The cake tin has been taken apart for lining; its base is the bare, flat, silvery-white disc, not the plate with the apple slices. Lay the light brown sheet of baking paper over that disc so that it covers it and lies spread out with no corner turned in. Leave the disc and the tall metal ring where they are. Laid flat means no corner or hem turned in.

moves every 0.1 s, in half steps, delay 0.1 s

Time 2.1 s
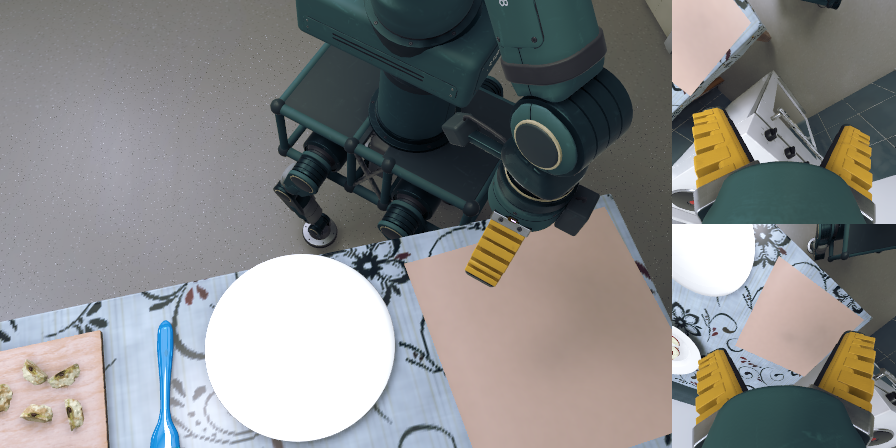C564 R542646321500600500554500584087e507537370 L634638366500600500554500584087e611552439

hold
R500496500 L500496500
R500486500e500486500 L500486500e500486500
R500470500e500470498 L500470500e500468500
R500456500e500456500 L500456500e500456500
R500446500e497452506 L500446500e500452502
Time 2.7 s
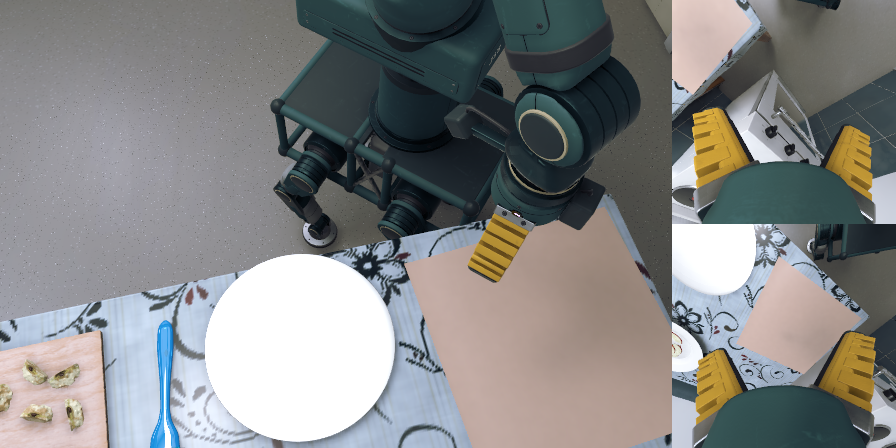C564 R542640321500600500554500584087e506532370 L634632366500600500554500584087e610547439

R500448500e497454506 L500448500e500454502
R500450500e498454504 L500450500e500454502
R500456500e500456500 L500456500e500456500
R500458500e500456500 L500458500e500456500
R500460500e500458498 L500460500e500458498
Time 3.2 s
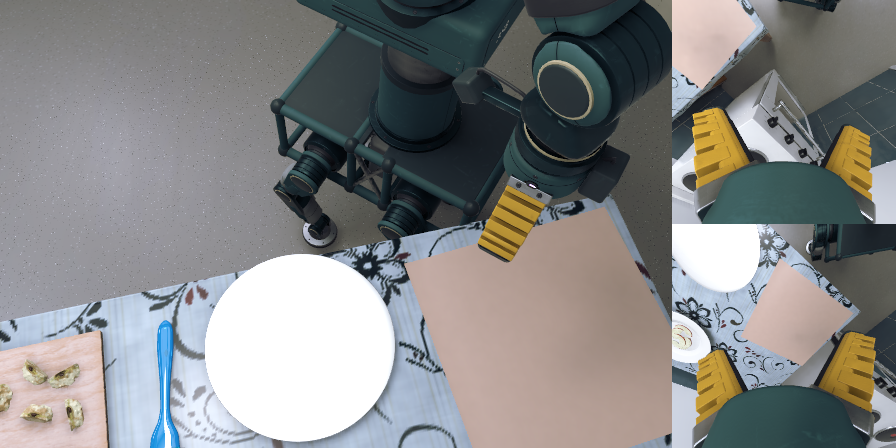C564 R542628321500600500554500584087e506520371 L634619366500600500554500584087e610535439

R500458500e500458500 L500458500e500456500
R500458500e500456498 L500458500e500456500
R500456500e500456500 L500456500e500456500
R500458500e500456498 L500458500e500456500
R500468500e503460492 L500468500e502460496
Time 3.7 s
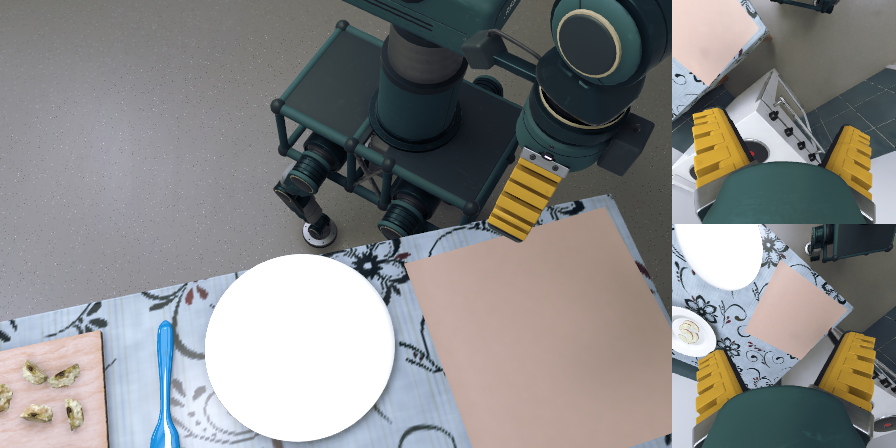C564 R542617321500600500554500584087e506511371 L634609366500600500554500584087e610526439

R500484500e503474490 L500484500e502474496
hold
hold
hold
R500496500
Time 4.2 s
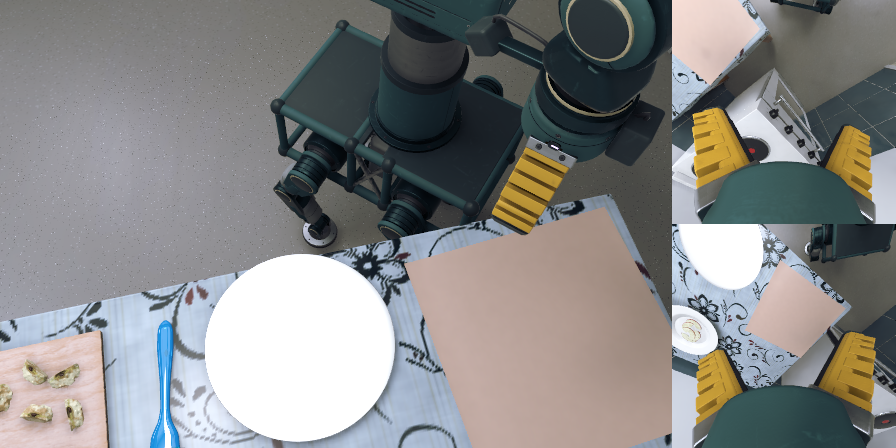C564 R542615321500600500554500584087e507506370 L634606366500600500554500584087e611521439

R500498500500500500460
R500506500500504498460
R500516500500510496460
R498528502501518492500
R496538502501526488460
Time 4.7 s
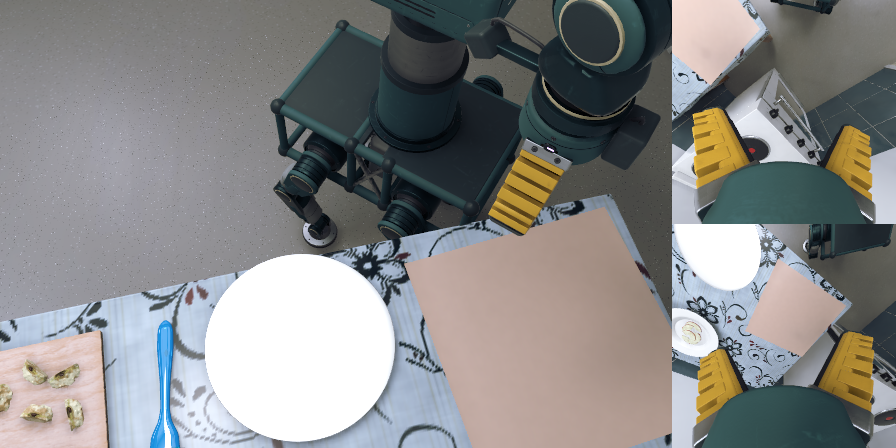C564 R542617322503600500559498581070e507506368 L634606366500600500554500584087e611520439

R496546502502530486460
R498550502502532484460
R498552502500534484460
R496554502500536484460
R496552502502534484477
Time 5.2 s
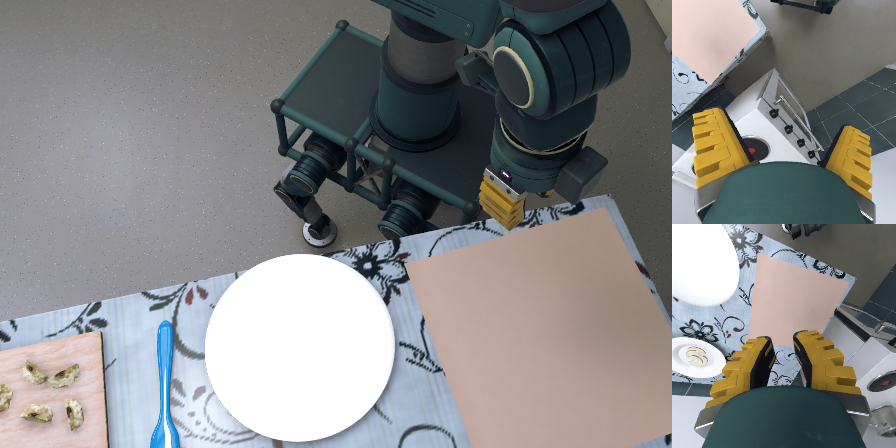C564 R541629322515599499577489563010e508509362 L634606366500600500554500584087e611520439

R496554502502534484500
R496554502502534484500
R496552502500534484500
R496552502500534484500
R496554502502536484500
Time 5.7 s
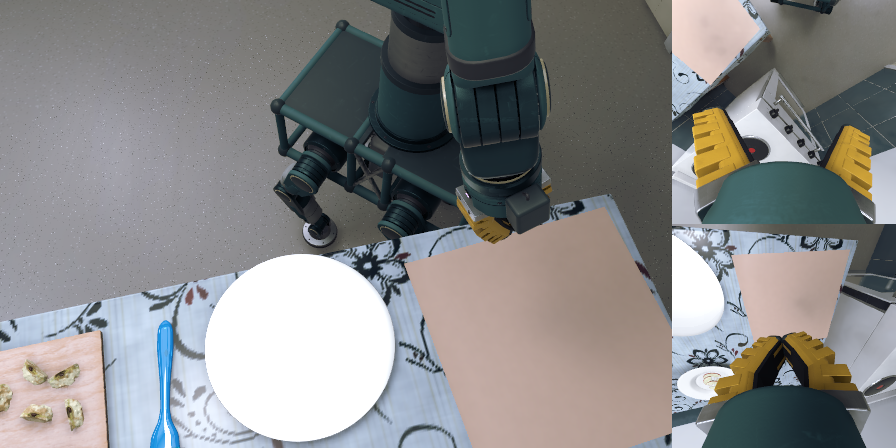C564 R540643322527596493590477537000e505517351 L634606366500600500554500584087e611520439

R496552502502534484500
R496554502502534484500
R496552502500534484500
R496552502500534484500
R496554502502536484500e416592476
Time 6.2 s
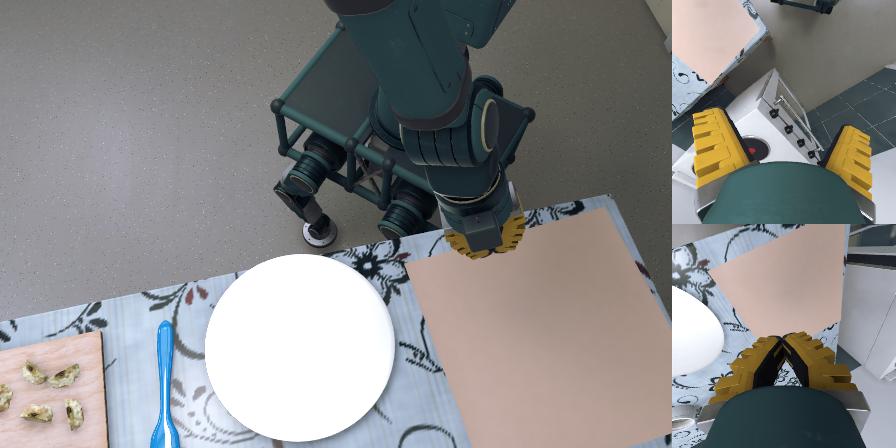C564 R539658323538591483593462505000e484538338 L634606366500600500554500584087e611520439

R498552502502534484500
R496552502500534484500
R496552502500534484500
R496552502502536484500
R498552502502534484500
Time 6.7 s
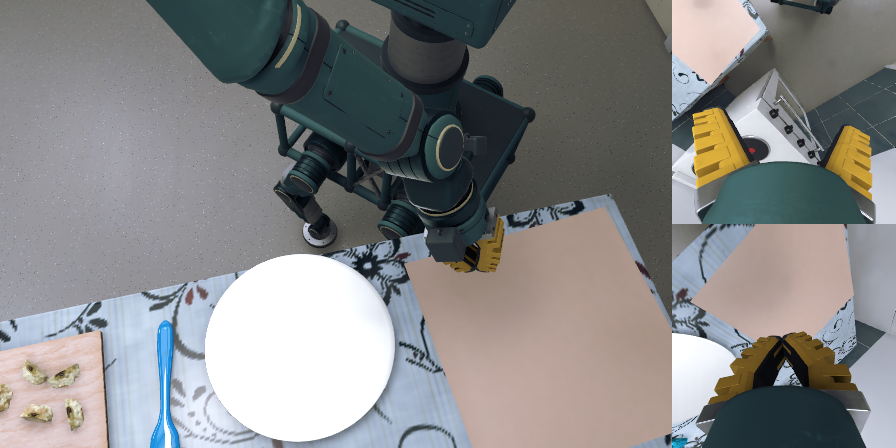C564 R538670323543586473585451480000e468558336 L634606366500600500554500584087e611520439

R498554502500534484500
R496554502500534486500
R496552504502534486500
R496554502502534484500
R496548502500532484500
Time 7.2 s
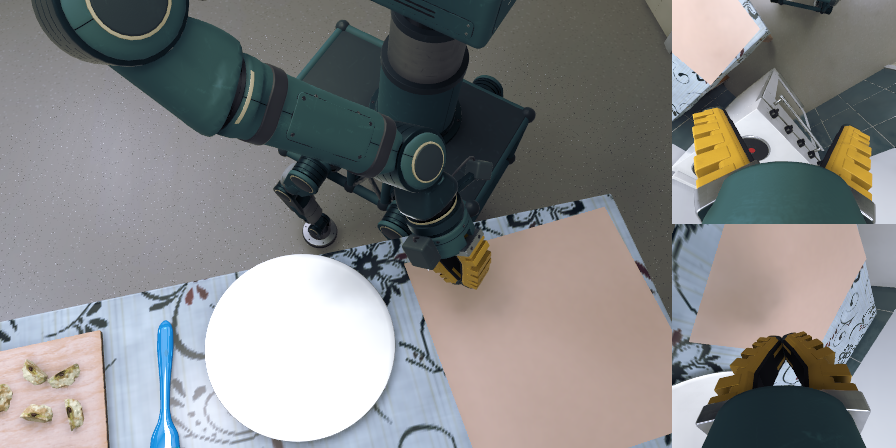C564 R537684323544581460567441455000e454585341 L634606366500600500554500584087e611520439

R496542502499528488500e468590547
R498532502501522490500
R498524502501516492500
R498514500500510496500
hold
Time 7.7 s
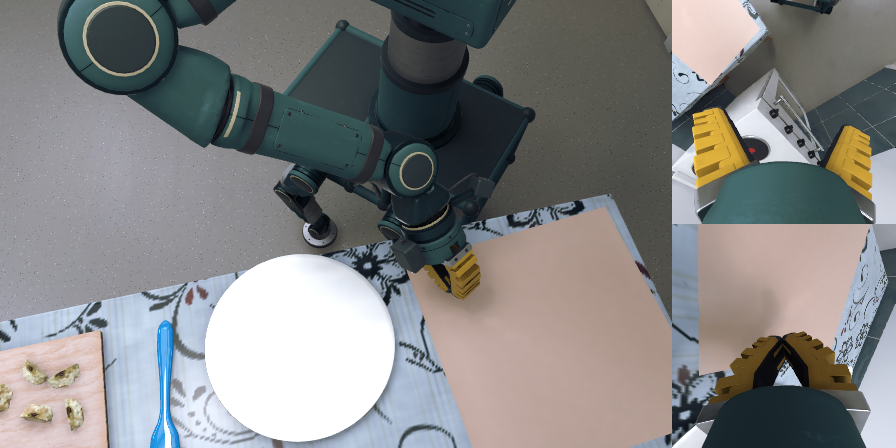C564 R536693324542577452550436442000e447606352 L634606366500600500554500584087e611520439

hold
hold
hold
R500504500
R500508500
R502508500
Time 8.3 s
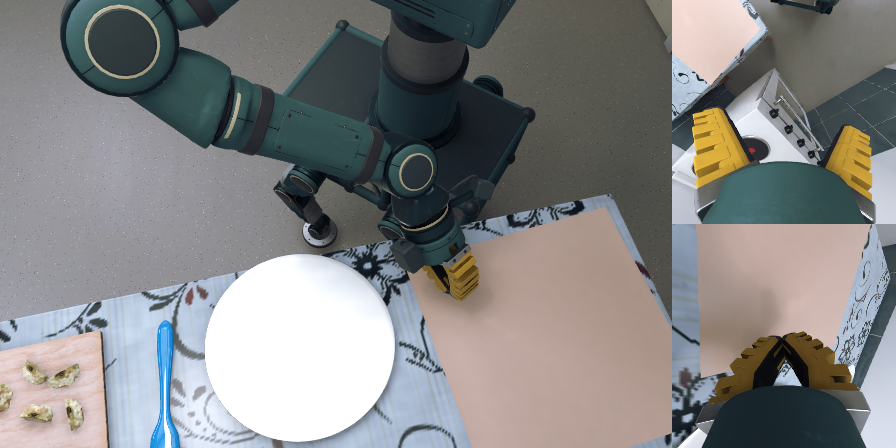C564 R536694323542577452550436442000e447607352 L634606366500600500554500584087e611520439

R500508500
R500508500
R498508500
R500508500
R500508500
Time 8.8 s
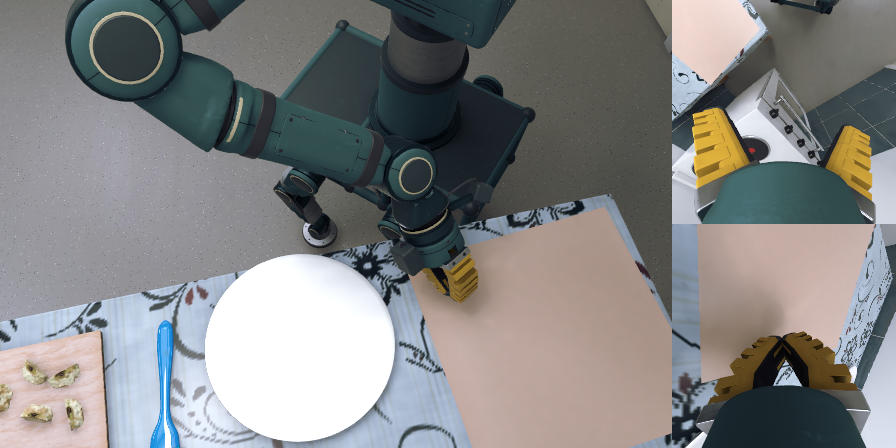C564 R536696323542577452550436442000e448609352 L634606366500600500554500584087e611520439

R500508500
R500508500
R500508500
R500508500
R500508500
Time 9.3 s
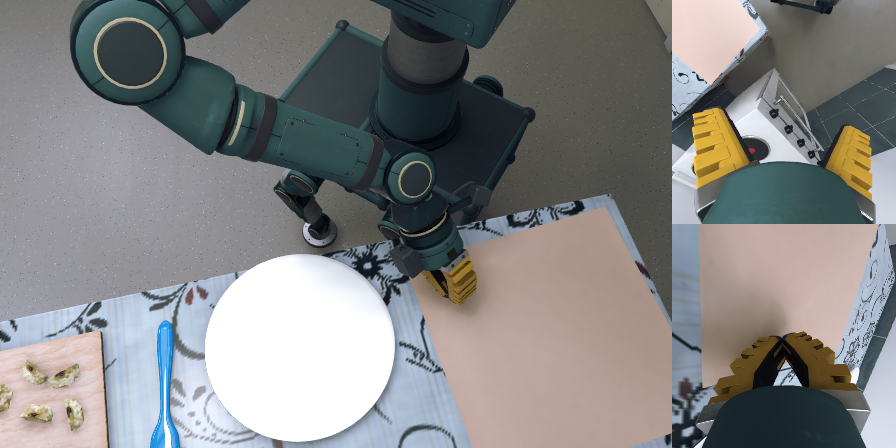C564 R536698324542577452550436442000e448611353 L634606366500600500554500584087e611520439

R500508500
R500508500
R500506500
R500506500
R500508500
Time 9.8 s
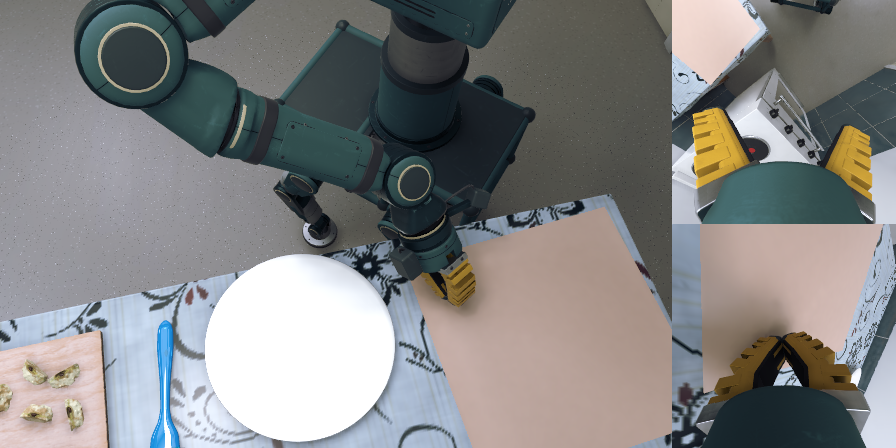C564 R536700323542577452550436442000e448612353 L634606366500600500554500584087e611520439

R500508500
R500508500
R500508500
R500508500
R500508500
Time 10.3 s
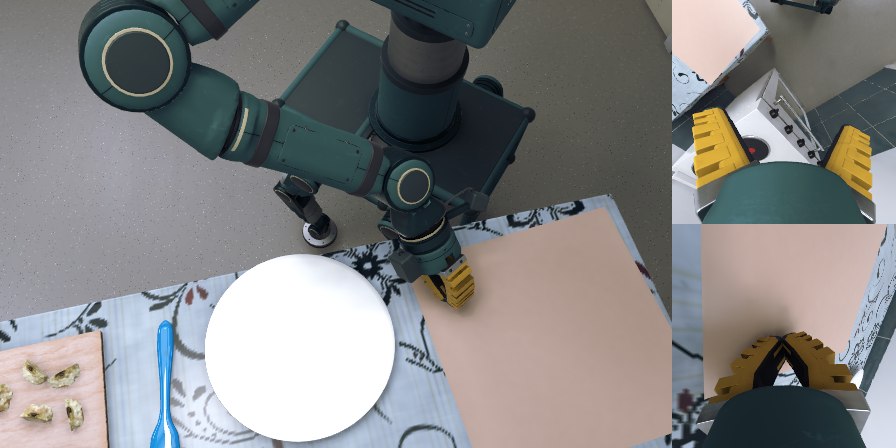C564 R536702323542577452550436442000e448613353 L634606366500600500554500584087e611520439

R500500500
hold
hold
hold
hold
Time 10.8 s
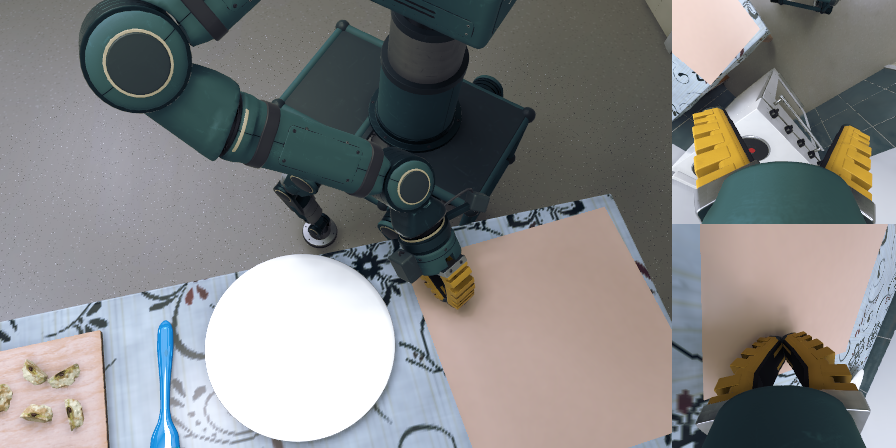C564 R536702323542577452550436442000e449614353 L634606366500600500554500584087e611521439

hold
R497502508
R496502518500502500500
R492502535500506500500
R489502547500510500500e487514527
R487502559500510500500e490508519
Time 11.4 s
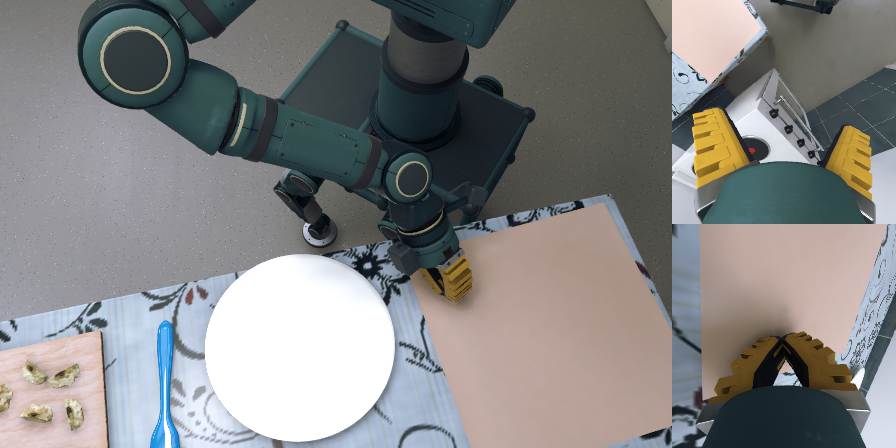C564 R535702328541577450549436441000e446615357 L634606366500600500554500584087e611520439

R485502563500512500500e495502507
R485502563500512500500e500504504
R485500559498510498500e497504506
R482488552489506493500e488500519
R476476550480502486514e478494534
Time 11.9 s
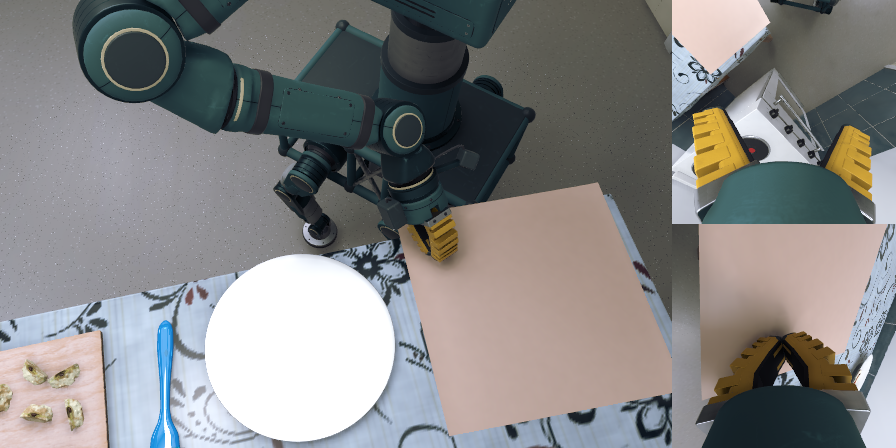C564 R532702342537576447543435437000e446616359 L634606366500600500554500584087e611520439

R470476555474500481500e475496545
R465486562472500481540e476504548
R462506566470500480500e487524545
R465528562470500480540e503544529
R472560551470500480540e528572505
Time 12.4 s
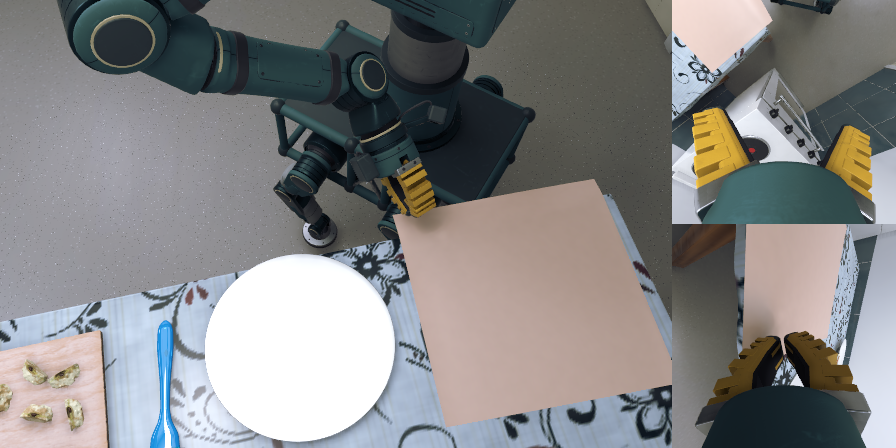C564 R524698357546557432532418453014e440617369 L634606366500600500554500584087e611520439

R482578536474500481529e550588486
R492558519483498488500e540564486
R499524506e519528494
R500502500e502502498
hold
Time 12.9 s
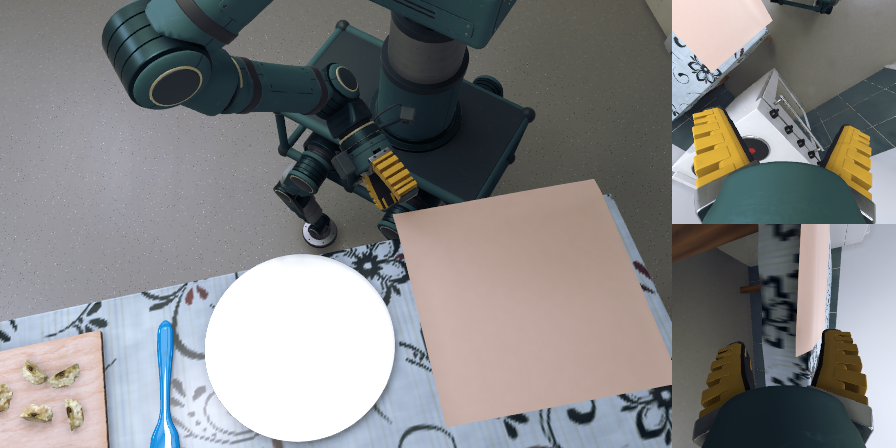C564 R520711365552537423521407469069e448632368 L634606366500600500554500584087e611520439

R502500496
R517500476e524504463
R531500455e537504442
R543500442e536502446
R539496444500500500460
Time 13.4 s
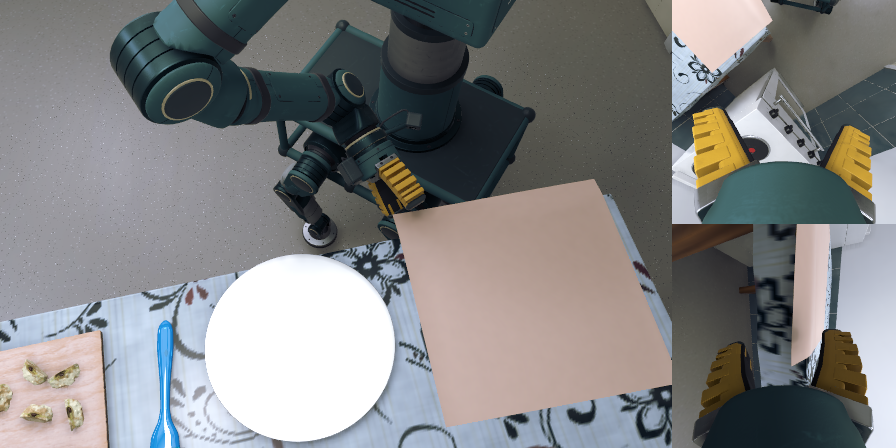C564 R523711361552538423521407469069e452632362 L634606366500600500554500584087e611521439

R517474474500500498460
R493454505500500500460
R486462517
R495482507500500500470
R500498502
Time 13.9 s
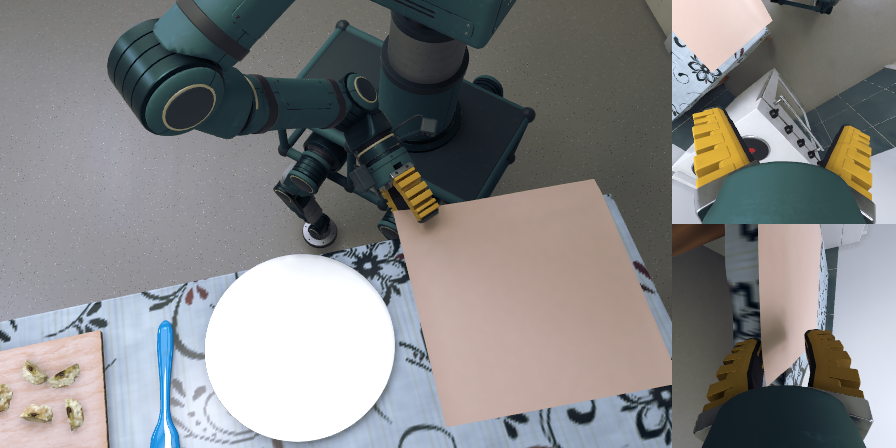C564 R526705356552538423521407469028e452627357 L634606367500600500554500584087e611521439

R500500500500500500472
hold
hold
hold
hold
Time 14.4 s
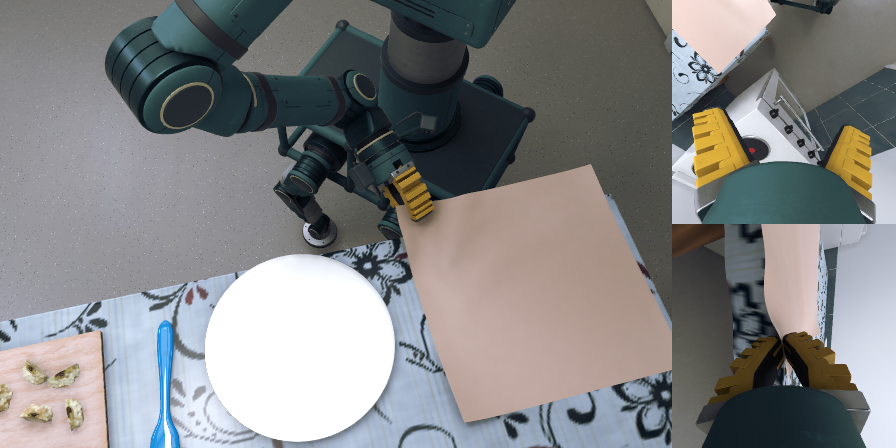C564 R526704356552538423521407469000e452627357 L634606366500600500554500584087e611521439

hold
hold
hold
R504482500500498504500
R508462501499496508500
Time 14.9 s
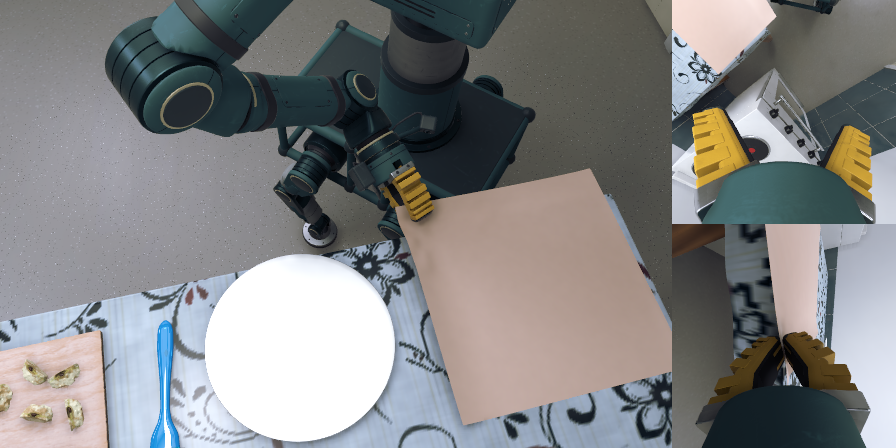C564 R526704356552538424521407469000e452627357 L634606366500600500554500584087e611521439

R512440499498494514500
R514428498498492518500
R514422480498492520500
R510428463498494518500
R507446453499494512500
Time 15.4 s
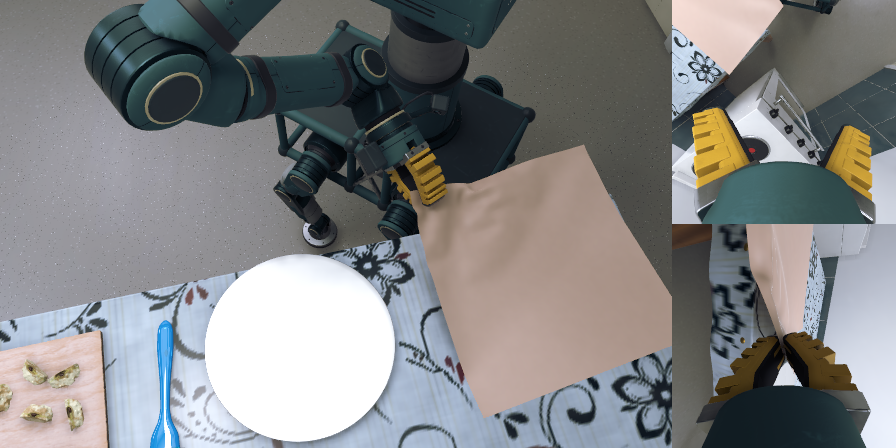C564 R529688353551544426536411471000e452611348 L634606366500600500554500584087e611520439

R505466454499496508500
R502482468
hold
hold
hold
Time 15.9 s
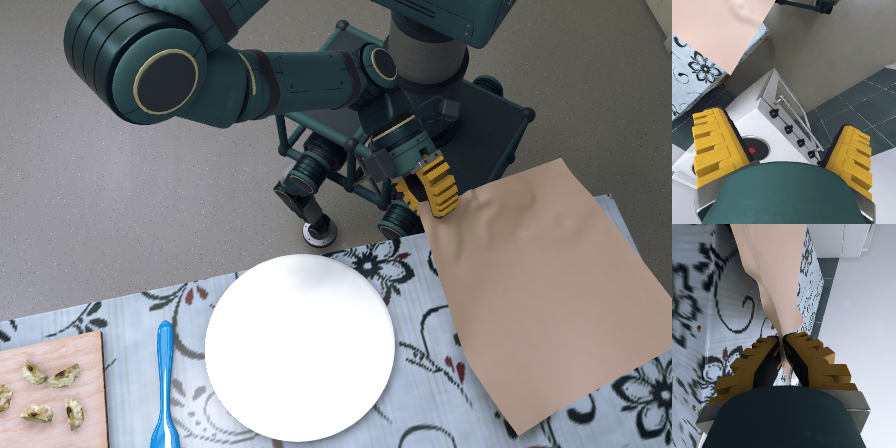C564 R530681346550547427541413473000e454603344 L634606366500600500554500584087e611521439

hold
hold
hold
R480500496
R459500491
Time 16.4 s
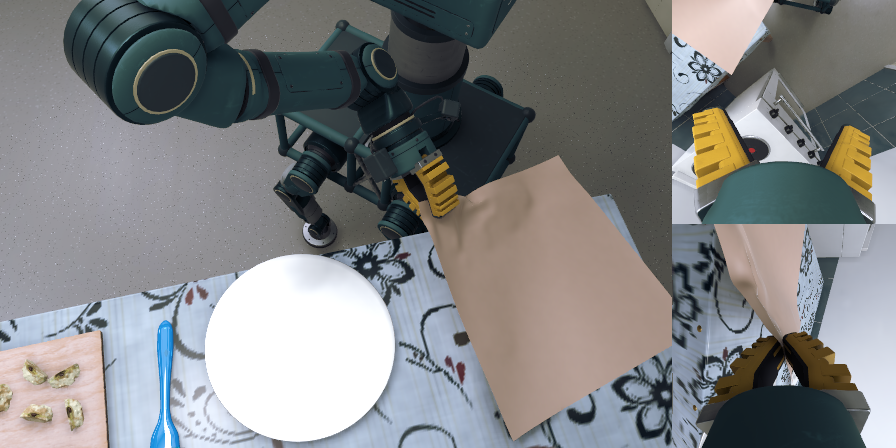C564 R530681346550547427541413473000e453603344 L634606366500600500554500584087e611521439

R433500484
R418502481
R402500477
R396500474
R392500474e493438511
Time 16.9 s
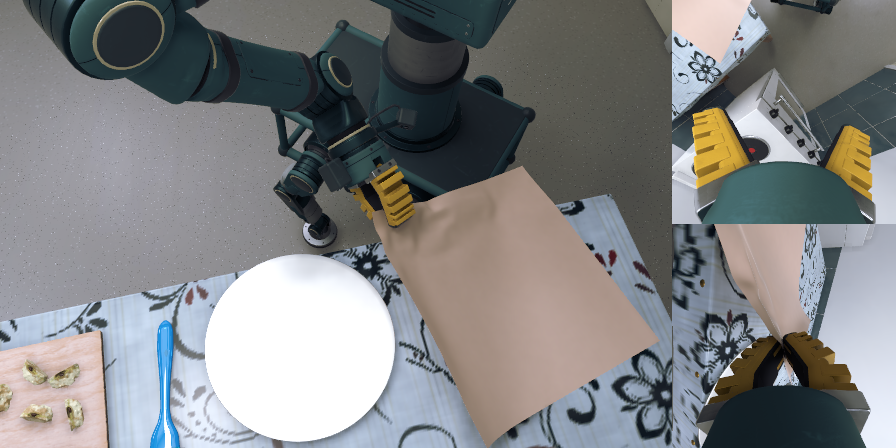C564 R513681342550547427541413473000e448590348 L634606366500600500554500584087e611521439

R392502474e504452500
R392502474e502462504
R396504474e495472511
R392504476500500498500
R394508478500502496500
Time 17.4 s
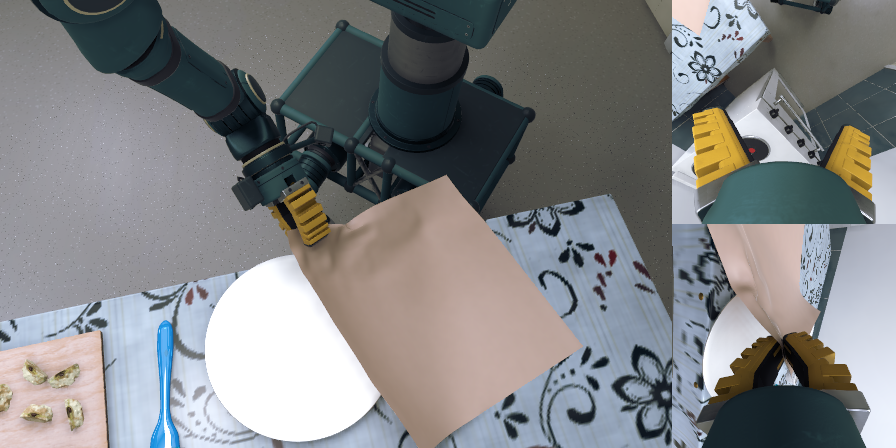C564 R483682335550546427541413473000e447577351 L634606366500600500554500584087e611520439

R394514478500502496500e496508504
R394518478501502494500e501524494
R400526478501502490500
R402534481502504486500
R411538486504504484500
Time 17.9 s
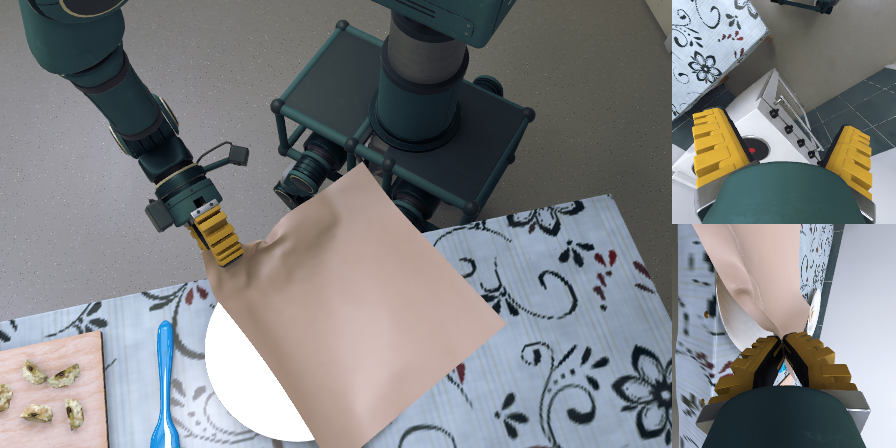C564 R458685330552544427536411472000e446581352 L634606366500600500554500584087e611520439

R423540489504504484500
R443534489504504486500
R458526493501504490500
R476514495
hold
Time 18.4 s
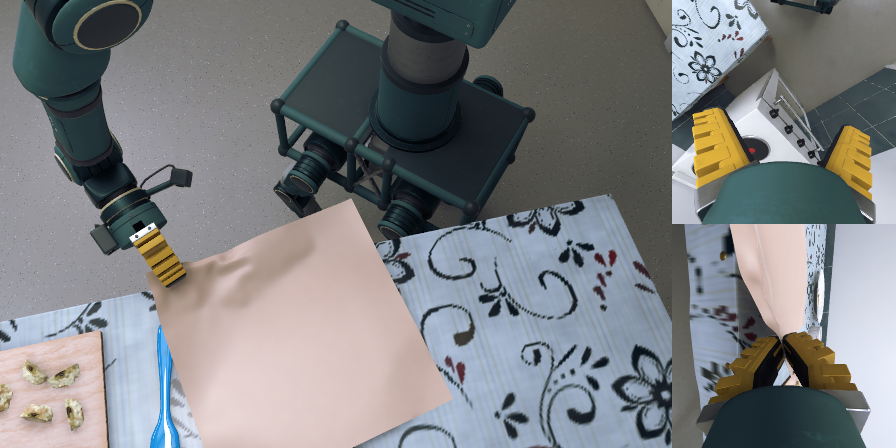C564 R439695327556539427523408469000e442597357 L634606366500600500554500584087e611520439

hold
hold
hold
hold
hold
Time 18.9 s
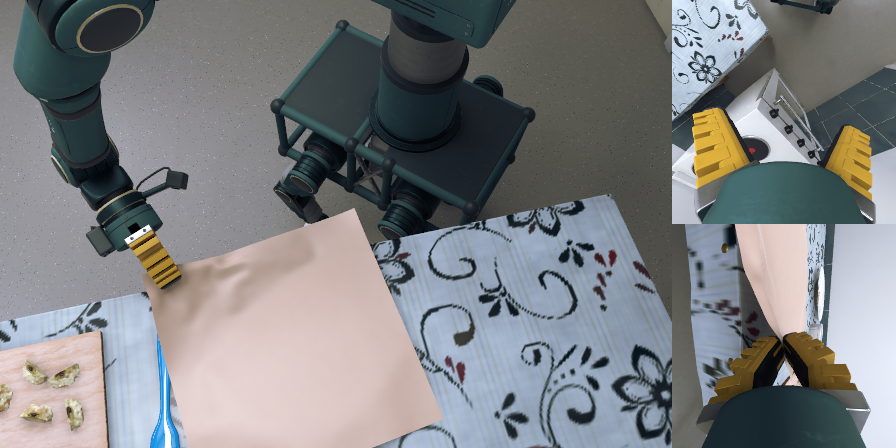C564 R439695327555539426523408469000e442597357 L634606366500600500554500584087e611520439

R507500505
R513500508
R515500508
R513500506
R509500505
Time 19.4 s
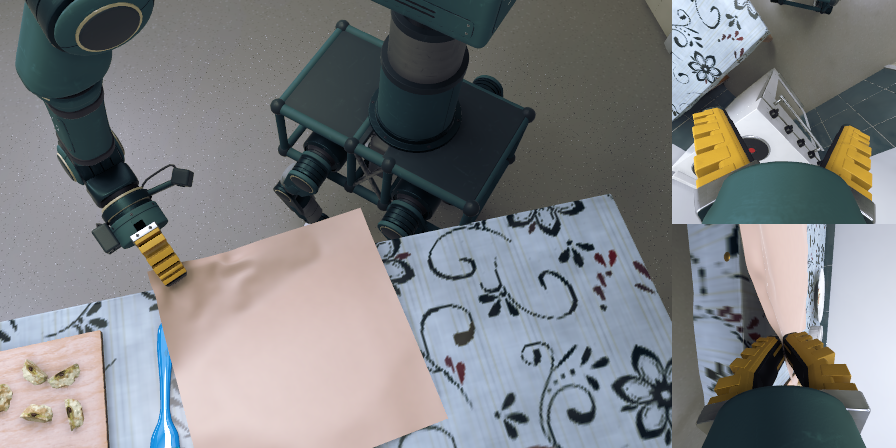C564 R441695328555539426523408469000e442596357 L634606366500600500554500584087e611520439

R504500502
hold
hold
hold
R500500500500500500515
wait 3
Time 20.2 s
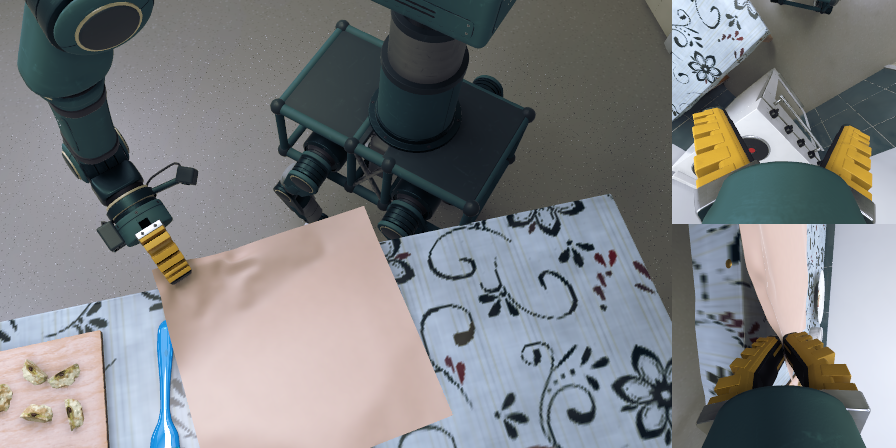C564 R442695329555539426524408469002e442596357 L634606366500600500554500584087e611520439

hold
hold
R500500504
R496500518
R492498537500500500505
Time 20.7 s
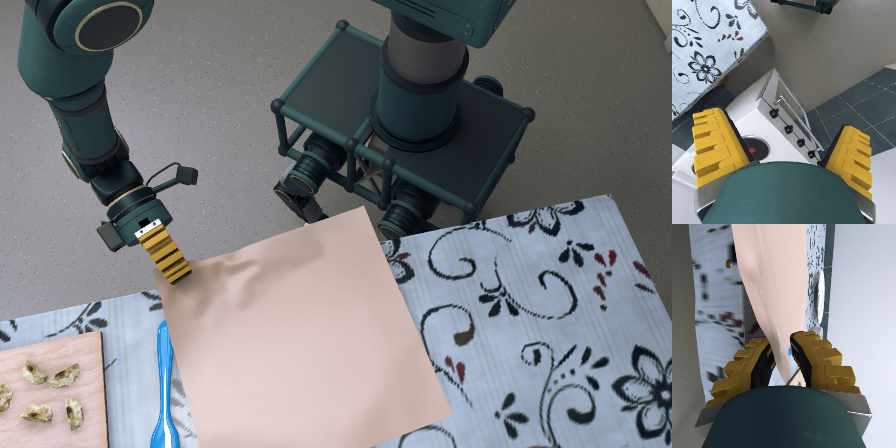C564 R442695329555539426524408469017e442596357 L634606366500600500554500584087e611520439

R487490563e495502507
R483476577500500500523e493488511
R484448573e491466511
R485428559500500500510e493446505
R492428535
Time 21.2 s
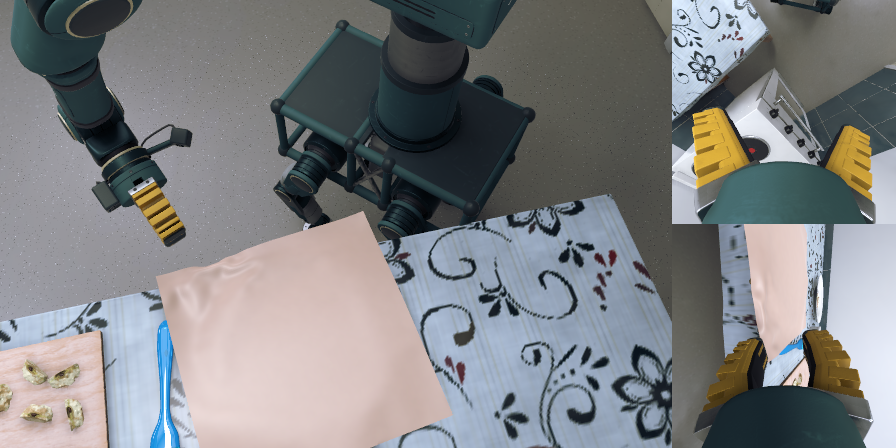C564 R439689344555539426524408469041e440593360 L634606366500600500554500584087e611521439

R496442518
R499470506
R500490502
hold
hold
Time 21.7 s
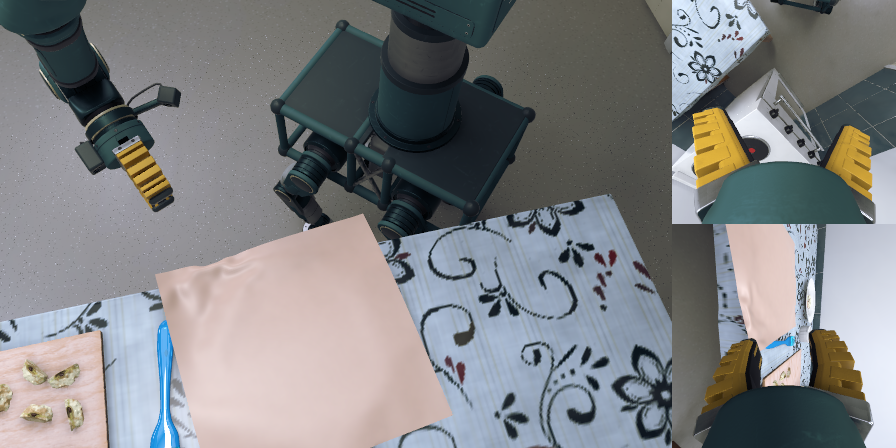C564 R438678349555539426524408468052e440583360 L634606366500600500554500584087e611520438

hold
hold
hold
hold
hold
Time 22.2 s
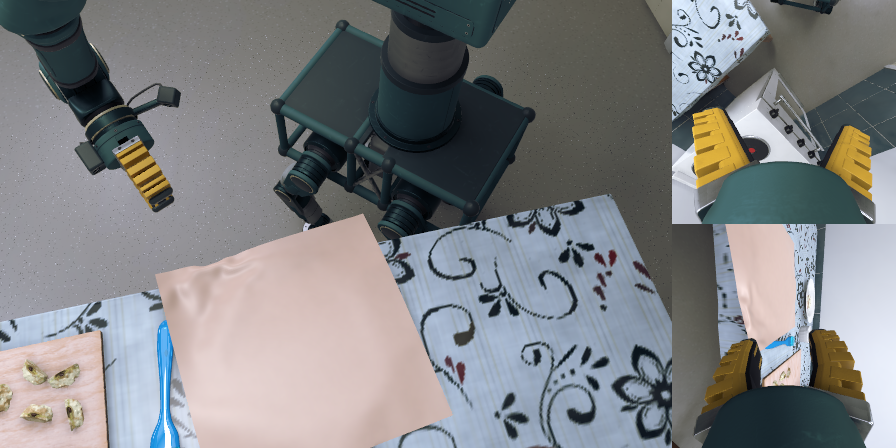C564 R438678349555539426523408469052e440583360 L634606366500600500554500584087e611520439

hold
hold
hold
hold
hold
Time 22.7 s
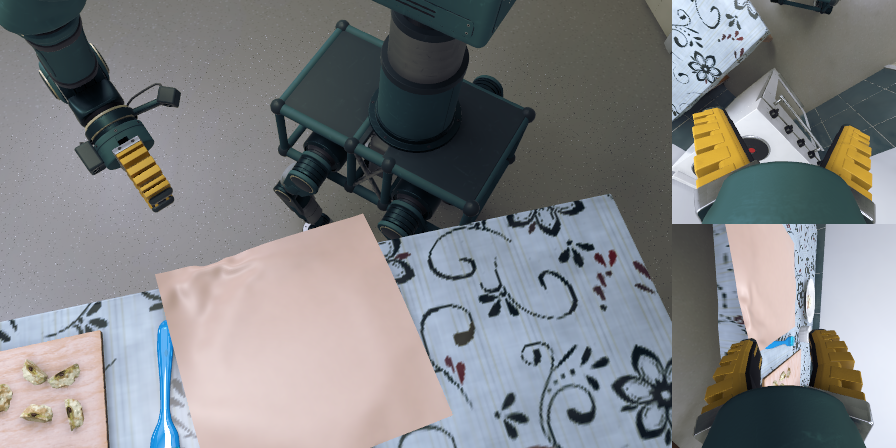C564 R438678349555539426523408469052e440583360 L634606366500600500554500584087e611520439

done
